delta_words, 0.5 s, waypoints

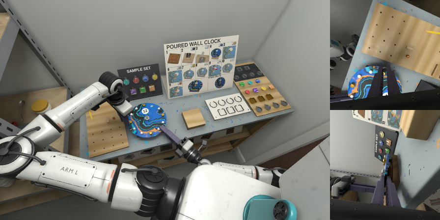R 16 702 328, -72 0 69, 0 100 0, 6. L -164 656 347, 0 100 -1, -73 0 69, 11. Base. Camera 744, 3 85 53, 100 -4 0

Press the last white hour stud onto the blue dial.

R right 0 tipaway 0 close 6 L right 109 down 5 away 101 tipaway 0 close 11
